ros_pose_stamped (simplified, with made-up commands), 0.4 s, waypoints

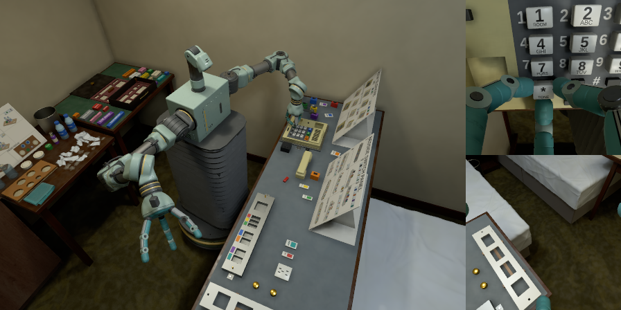R 485 -683 437, 76 -43 -49, -64 -63 -44, 142, tips 0 -82 147, 71 41 147, -71 41 147. L 366 376 52, -1 0 -100, 61 -79 0, 14, tips 0 18 146, 15 -9 146, -9 -4 143. Base. Camera 876 -893 1182, -42 56 -71, 83 56 -6
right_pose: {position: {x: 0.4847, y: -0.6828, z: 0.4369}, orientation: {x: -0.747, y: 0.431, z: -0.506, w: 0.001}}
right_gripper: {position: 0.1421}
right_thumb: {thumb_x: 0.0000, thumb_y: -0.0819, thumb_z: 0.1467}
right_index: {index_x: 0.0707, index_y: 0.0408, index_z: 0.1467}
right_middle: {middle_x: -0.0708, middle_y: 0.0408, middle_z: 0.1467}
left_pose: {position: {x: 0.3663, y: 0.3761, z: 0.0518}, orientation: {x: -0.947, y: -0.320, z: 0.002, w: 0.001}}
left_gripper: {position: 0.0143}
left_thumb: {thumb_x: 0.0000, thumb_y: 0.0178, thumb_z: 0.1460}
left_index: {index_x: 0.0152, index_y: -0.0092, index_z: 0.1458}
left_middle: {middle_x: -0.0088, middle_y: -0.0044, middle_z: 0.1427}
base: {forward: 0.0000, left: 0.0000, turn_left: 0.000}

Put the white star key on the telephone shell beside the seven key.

right_pose: {position: {x: 0.4849, y: -0.6825, z: 0.4371}, orientation: {x: -0.746, y: 0.431, z: -0.508, w: 0.002}}
right_thumb: {thumb_x: 0.0000, thumb_y: -0.0818, thumb_z: 0.1467}
right_middle: {middle_x: -0.0707, middle_y: 0.0408, middle_z: 0.1468}
left_pose: {position: {x: 0.3665, y: 0.3764, z: 0.0455}, orientation: {x: -0.947, y: -0.320, z: 0.001, w: 0.001}}
left_gripper: {position: 0.0004}
left_thumb: {thumb_x: 0.0000, thumb_y: 0.0108, thumb_z: 0.1430}
left_index: {index_x: 0.0091, index_y: -0.0008, index_z: 0.1417}
left_middle: {middle_x: -0.0084, middle_y: -0.0032, middle_z: 0.1419}
base: {forward: -0.0001, left: 0.0001, turn_left: 0.001}
